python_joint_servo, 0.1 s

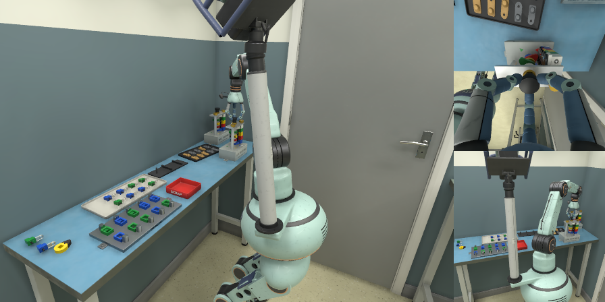R joints 54 25 74 8 75 64, 327 -442 233, 0 0 -100, -50 -86 0, 29, tips 0 -22 146, 19 11 146, -20 11 146. Torso joints 244. Base. Camera -291 897 597, 41 -84 -36, -89 -45 3
arm.servo_j([0.949, 0.444, 1.293, 0.134, 1.309, 1.122])
arm.gripper.move(0.029)
arm.move_thumb(0.000, -0.022, 0.146)
arm.move_index(0.019, 0.011, 0.146)
arm.move_middle(-0.020, 0.011, 0.146)
torso.move(0.244)
base.move(0.000, 0.000, 0.000)

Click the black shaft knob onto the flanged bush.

arm.servo_j([0.947, 0.451, 1.304, 0.134, 1.293, 1.121])
arm.gripper.move(0.013)
arm.move_thumb(0.000, 0.004, 0.132)
arm.move_index(-0.009, -0.007, 0.126)
arm.move_middle(0.011, -0.008, 0.126)
